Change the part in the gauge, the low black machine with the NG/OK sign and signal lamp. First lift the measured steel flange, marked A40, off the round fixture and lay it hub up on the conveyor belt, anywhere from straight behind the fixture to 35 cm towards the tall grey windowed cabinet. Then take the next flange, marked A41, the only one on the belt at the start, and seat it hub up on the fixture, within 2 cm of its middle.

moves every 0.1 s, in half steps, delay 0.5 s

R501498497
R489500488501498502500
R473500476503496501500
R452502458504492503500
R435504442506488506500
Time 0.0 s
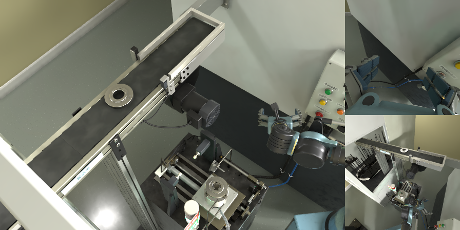C556 R585784435523558578597484483120

R424506430507484508500
R416508425508484507500
R413508422507484505500
R412510420506482506500
R414510421507482508500
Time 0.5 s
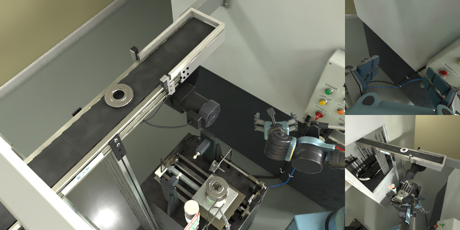C556 R580785431520557579598485486120

R414512421507482508500
R415514419507482508500
R417516418507484508500
R416524420506484506500
R415530423506484506500
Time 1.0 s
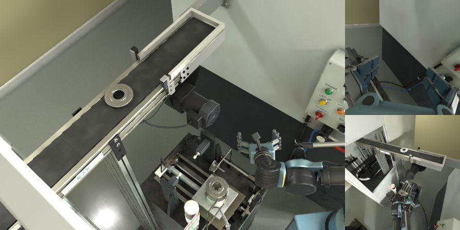C556 R557787410504552585600492501120

R419538430505486504500
R425542436505488504500
R437540450502490504500
R453534464502494504500
R472522478
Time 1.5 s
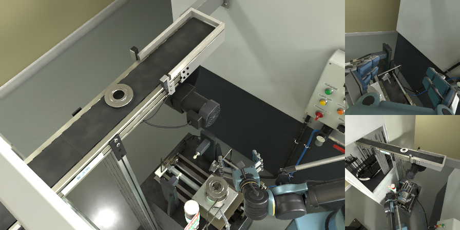C556 R538791391490546588599497513120

R487508489500498500500
R498500496
hold
hold
hold
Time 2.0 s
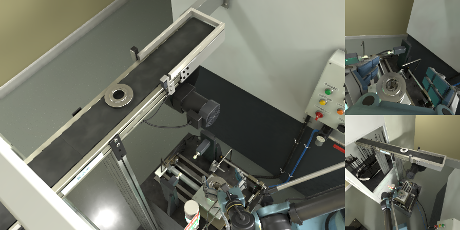C556 R520802376480542589598500522120

hold
R500498496
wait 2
R499498498
hold
R498500496
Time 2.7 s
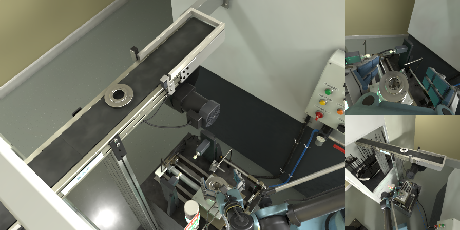C556 R519802376479542588597500523120

R493512492
R489528488
R489540488
R493542490
R497534495498500501500
R498522496
R499510498
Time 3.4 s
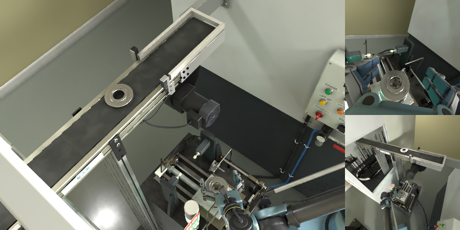C556 R518804375479542588597500523120

hold
R501500497500500500460
R501498497500500500460
R501498497500500500460
R501498497500500500460
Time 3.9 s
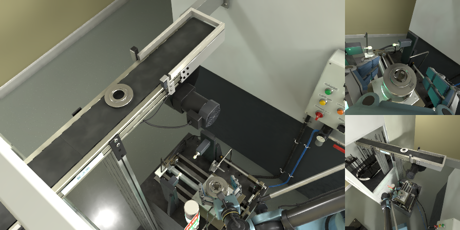C556 R517812373479542588597501523120

R499500498500500500460
R499500498500500500490
R499500498500500500490
R499500498500500500490
hold
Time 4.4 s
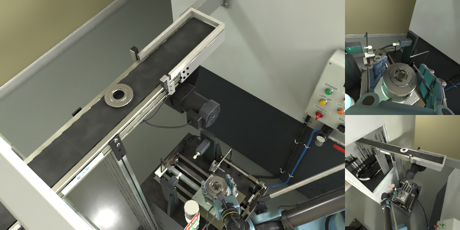C556 R517813373479542588597501523089

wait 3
R499484498
R499466498
R498440496
R493418495502498499500
R484400491502494499500
R472390490503490501500
R464388488503486501500
R458390486503484501500
R456392485503484501500
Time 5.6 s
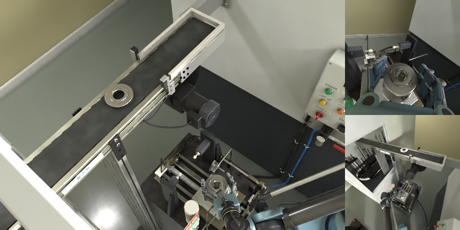C556 R517807373479543588597501523089

R453392484504484503500
R453392484504482503500
R452392483501482502500
R450392484501482502500
R450392484503482501500
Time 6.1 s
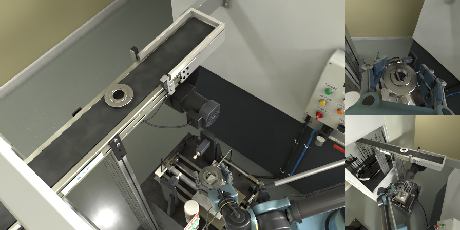C556 R511782371473543586595500530089

R450392484504480503500
R450392484504480503500
R450392484504482503500
R449394485504482503500
R449394485504482503500
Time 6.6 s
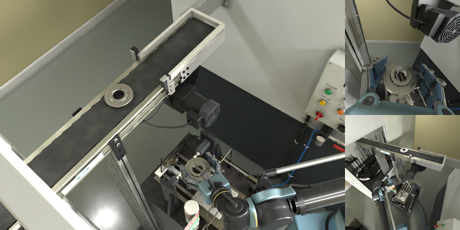C556 R497752368459543581589501545089

R445394486504480503500
R443394487505480504500
R440396489505480504500
R435398489506480506500
R431402494507480508500
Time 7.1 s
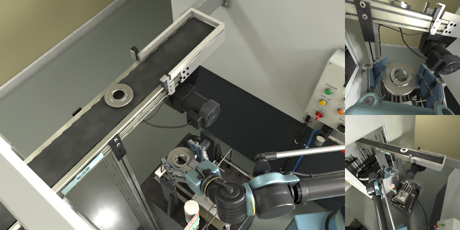C556 R486728364448542574582501557089

R425408500508480511500
R418414503509478513500
R407432514513478516500
R398452526515478519500
R390476537517478523500
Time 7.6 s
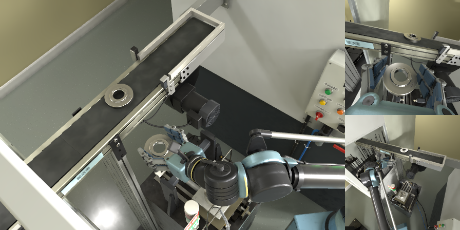C556 R470699362434540564570501571089

R392494540515480524500
R397510540514486522500
R408520536511490517500
R428526527508494511500
R452522517504498507500
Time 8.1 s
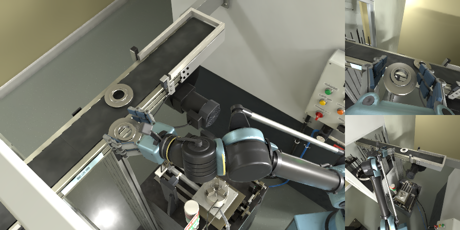C556 R449680365420528553556501583089

R476512506
hold
hold
hold
hold
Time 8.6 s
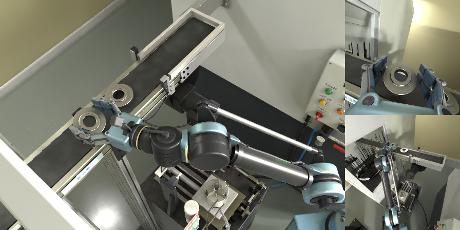C556 R424683375411510545545500589089

hold
R500498496
hold
hold
R500496496
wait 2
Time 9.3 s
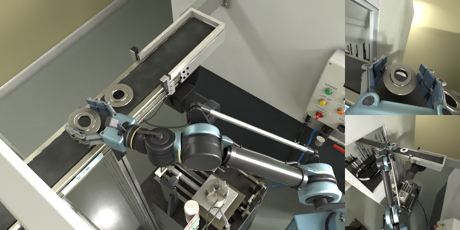C556 R421685376411508545545501589089

R499510498498500496500
R499522498498500492500
R499530498496500488500
R500526496494500489500
R498520496495500491500
R498512496497500495500
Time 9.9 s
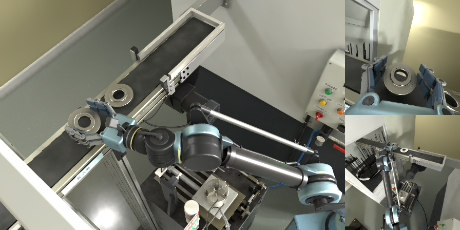C556 R421685376411508545545501589089

R500506496498500496500
hold
hold
hold
R501498497500500500531
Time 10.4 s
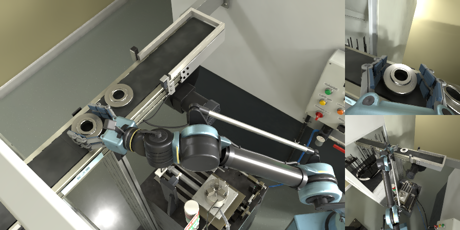C556 R421691376412516545545500589090

hold
hold
hold
hold
hold
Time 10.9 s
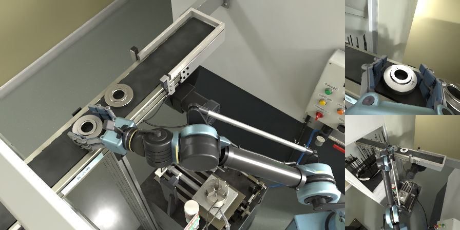C556 R421693376412519544545500589089

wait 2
R504480491503500505500
R513462491505500509500
R533456510504498507500
R547464541500496500500
R558478569496496493500
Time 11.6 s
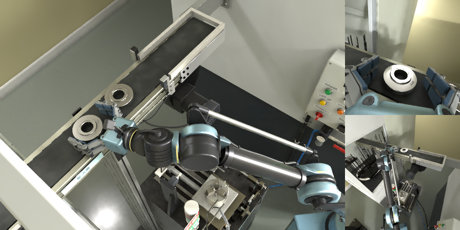C556 R421693376412519544545500589120

R560494581494496485500
R559500584493496483500
R553502574491494484500
R541502555493496488500
R530500538495498491500
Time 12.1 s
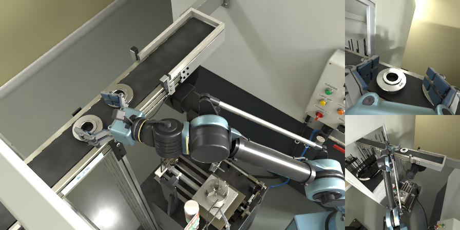C556 R428685381411516543544500590120

R513500516
hold
hold
hold
R497510499501500497500
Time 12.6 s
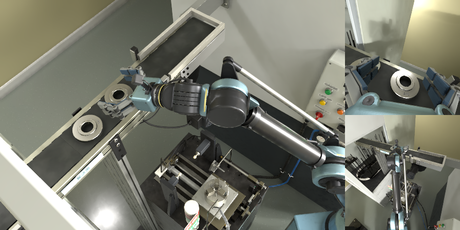C556 R441685400412529538540500592120

R495522503499500494500
R492530507498500492500
R492530507498500492500
R494524506497500495500
R496516500498502496500
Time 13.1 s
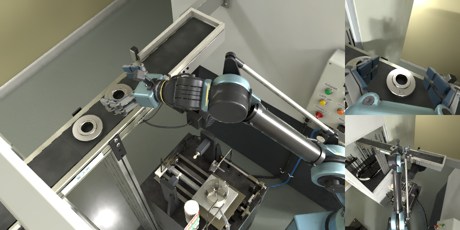C556 R442686402413531538540500592120

hold
hold
hold
R500500496499500498460
R500500496500500500460
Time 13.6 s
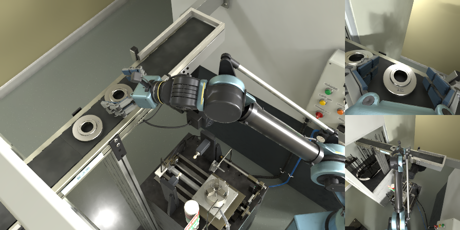C556 R441693405414536537540500592120

R500498496500500500460
R500498496500500500460
R498498496500500500460
R498498496500500500490
R500498496500500500490
